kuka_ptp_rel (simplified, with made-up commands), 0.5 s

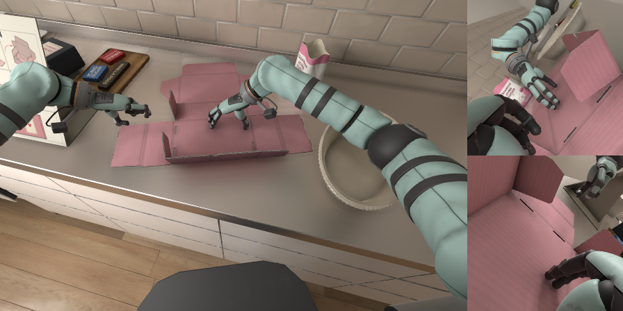R joints 61 35 -47 78 106 -76 -17, 543 -53 13, 1 3 -100, 19 98 3, 81, tips 13 -8 102, 18 89 104, 3 89 105. L joints 56 56 -45 77 143 -74 -57, 546 188 59, 13 -32 -94, -1 95 -32, 31, tips 13 -9 91, 13 -70 91, 5 -36 63. Torso joints 259. Base. Head -7 50. Camera 120 -9 485, 56 -8 -83, -12 -99 1

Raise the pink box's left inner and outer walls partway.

R: PTP_REL {A1 -0.02, A2 -0.02, A3 0.00, A4 -0.05, A5 0.00, A6 0.02, A7 -0.05}
R: SET_middle({middle_x 0.8, middle_y 0.8, middle_z -0.3})
L: PTP_REL {A1 -7.71, A2 0.81, A3 4.04, A4 -5.46, A5 6.53, A6 -12.90, A7 -3.12}
